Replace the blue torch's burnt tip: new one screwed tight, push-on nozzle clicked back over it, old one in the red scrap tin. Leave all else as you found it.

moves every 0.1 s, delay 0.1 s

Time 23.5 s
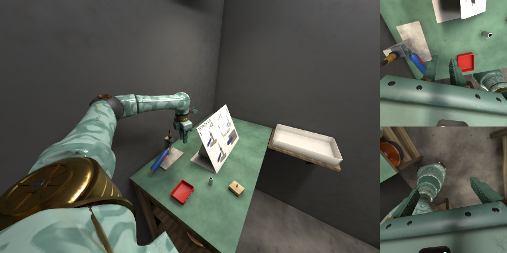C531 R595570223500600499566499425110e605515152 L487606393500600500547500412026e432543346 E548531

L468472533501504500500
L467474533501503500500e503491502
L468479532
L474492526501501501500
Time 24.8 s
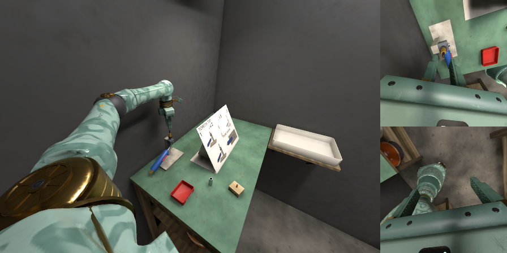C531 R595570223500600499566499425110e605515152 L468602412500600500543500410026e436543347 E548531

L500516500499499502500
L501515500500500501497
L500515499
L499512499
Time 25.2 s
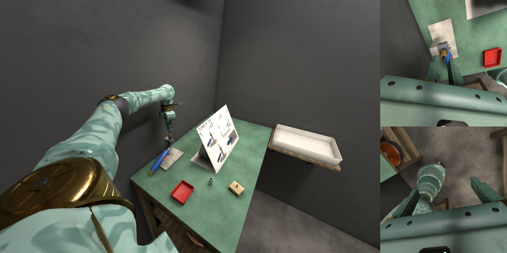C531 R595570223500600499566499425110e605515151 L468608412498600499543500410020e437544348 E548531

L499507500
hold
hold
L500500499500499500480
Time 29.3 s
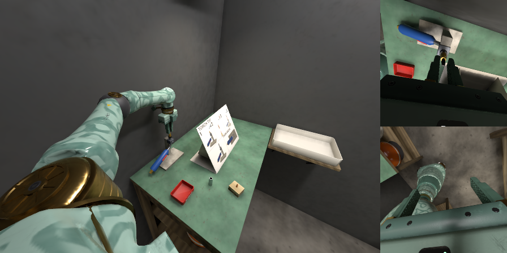C531 R595570223500600499566499425110e605515152 L468611412498600500569502572017e438542348 E548531

L500499500500549500500
L500500499500551500500
L500499500500551500500
L500499500500550500500
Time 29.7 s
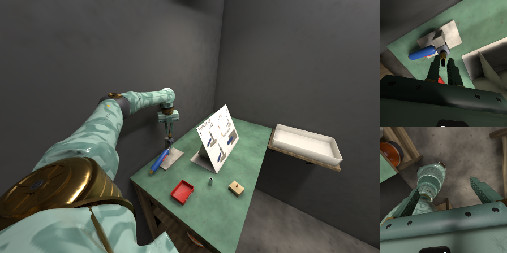C531 R595570223500600499566499425110e605515152 L468611412498600500600502508017e438544348 E548531

L500500500500550500500
L499500499500550500500
L499500499500550500500
L500499500500550500500e500501500
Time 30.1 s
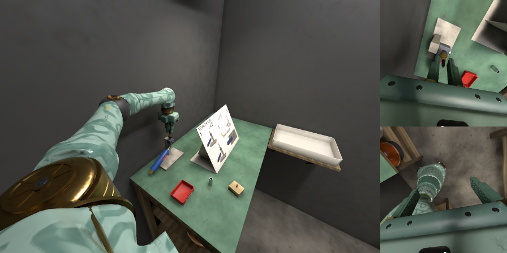C531 R595570223500600499566499425110e605515152 L468611412498600500585502447017e438545348 E548531

L500499500500548500500
L500499500500541500500
L499500500500532500500
L499500500500518500500
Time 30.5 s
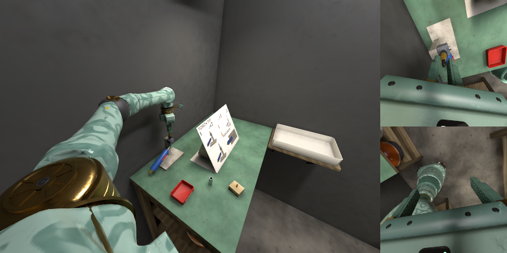C531 R595570223500600499566499425110e605515151 L468610412498600499532500405017e437545348 E548531

hold
hold
L500500499500499500483
hold
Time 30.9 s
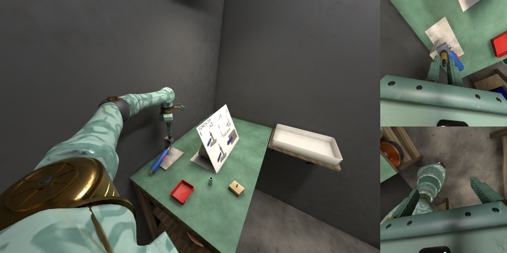C531 R595570223500600499566499425110e605515151 L468610412498600499516500401017e438546348 E548531

L500499500
hold
L500499500500497500500
L500499500501480500500
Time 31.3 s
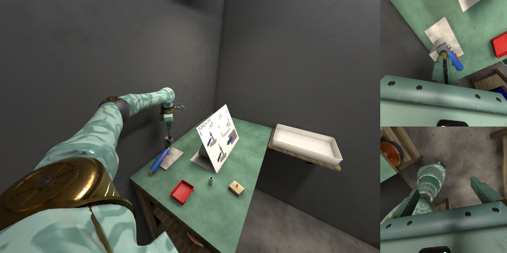C531 R595570223500600499566499425110e605515152 L468611412498600499517500401006e438546348 E548531

L500499500501461500500e500496501
L500499500500452500500
L500499500500451500500
L500499500500450500500
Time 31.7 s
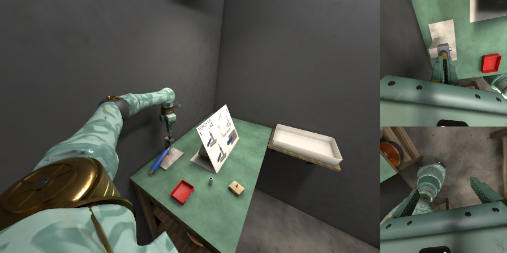C531 R595570223500600499566499425110e605515152 L468611412498600500566501425006e438545348 E548531

L500499500500450500500
L500500500500449500500e501494499
L500500500500450500500
L500500500500450500500
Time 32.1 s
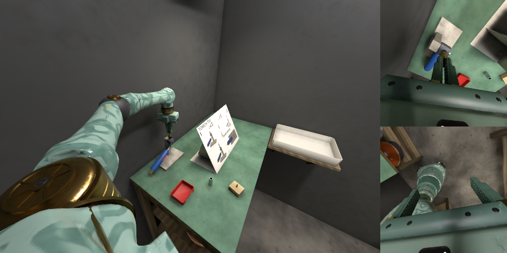C531 R595570223500600499566499425110e605515152 L468611412498600500599502489006e439543348 E548531

L500500500500450500500
L500500500500449500500
L500500500500450500500
L500500500500450500500
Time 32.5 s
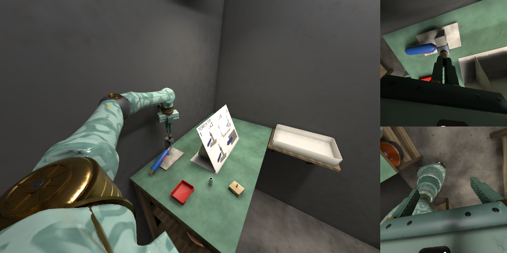C531 R595570223500600499566499425110e605515152 L468611412498600499581502559006e439543348 E548531

L501500500500450500500
L501500500500450500500e501494500
L501500500500452500500
L501500500500459500500
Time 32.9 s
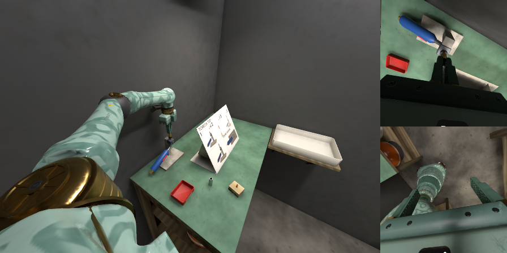C531 R595570223500600499566499425110e605515152 L468611412498600499530501595006e439542348 E548531

L501500500500468500511
L501500500500482500500
L500500500
hold
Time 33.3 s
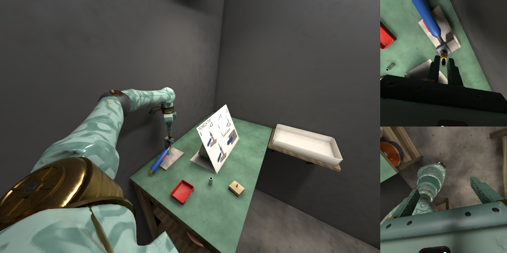C531 R595570223500600499566499425110e605515151 L468611412498600499483501599017e440540348 E548531

L499500499500504500500
L499500499500521500500
L500500500501539500500
L500499500500548500500
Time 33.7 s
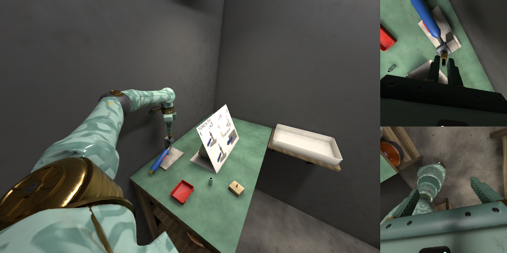C531 R595570223500600499566499425110e605515152 L468611412498600499503501600017e439541348 E548531

L499499500500550500500
L500499500500550499500e499501500
L500500499500551500500
L500499500500550500500
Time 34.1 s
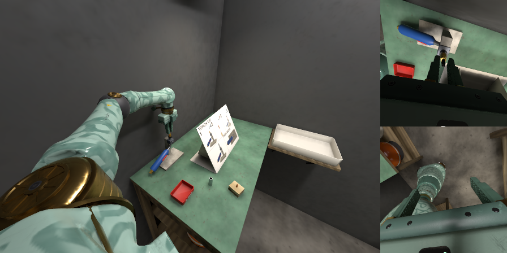C531 R595570223500600499566499425110e605515151 L468611412498600500562502579017e438542348 E548531

L500500500500550500500
L500500500500550500500
L500500499500550500500
L499499500500550500500e500500500
